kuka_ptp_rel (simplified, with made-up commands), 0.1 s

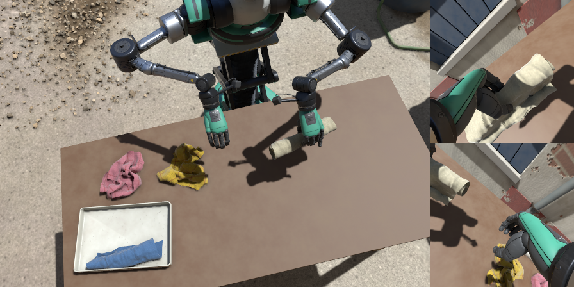R joints 101 74 -88 129 55 -68 61, 503 -228 994, 14 0 -99, 99 1 14, 40, tips 15 19 124, 21 74 125, 4 74 125, -13 74 122, -28 77 109. L joints 78 29 -64 100 39 -88 59, 586 56 974, 6 0 -100, -100 0 -6, 26, tips 18 -15 125, 20 -58 126, 3 -54 127, -12 -51 122, -28 -88 109. Torso joints 229. Base. Camera 1059 -313 2154, -42 4 -91, 24 97 -7

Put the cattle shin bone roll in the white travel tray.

R: PTP_REL {A1 0.00, A2 -0.25, A3 -0.02, A4 -0.13, A5 -0.04, A6 -0.11, A7 0.07}
R: GRIP(39.8)
L: PTP_REL {A1 -0.05, A2 0.09, A3 0.04, A4 -0.08, A5 0.06, A6 0.15, A7 -0.10}
L: GRIP(11.7)
